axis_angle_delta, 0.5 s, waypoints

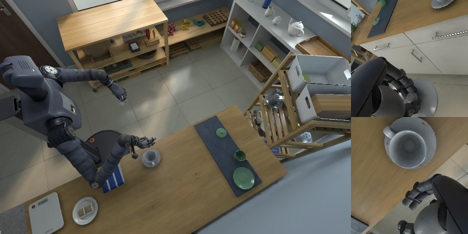R 494 -395 152, 95 0 -33, -33 0 -95, 25, tips 14 27 125, 24 66 125, 6 67 125, -10 40 66, -21 39 60. L 412 9 152, 0 0 -100, -59 81 0, 11, tips 15 -31 124, 21 -58 125, 4 -56 125, -12 -51 122, -27 -53 110. Base. Camera 448 -776 1201, 22 40 -89, 89 -46 1

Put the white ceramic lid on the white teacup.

right position: 0.0 -0.1 -0.1; rotation: -0.08 1.00 -0.05 0.1; gripper: 2.5; thumb: 0.0 0.0 0.0; index: 0.0 -0.1 0.0; middle: 0.0 0.1 0.0; ring: 0.0 0.0 0.0; little: 0.0 0.0 0.0
left position: 0.2 0.0 0.0; rotation: 0.01 1.00 -0.04 0.1; gripper: 0.0; thumb: 0.1 -1.3 -0.4; index: -0.1 0.8 -0.3; middle: 0.0 0.4 -0.2; ring: 0.0 0.0 0.0; little: 0.0 0.0 0.0
base: 0.0 0.0 -6.1
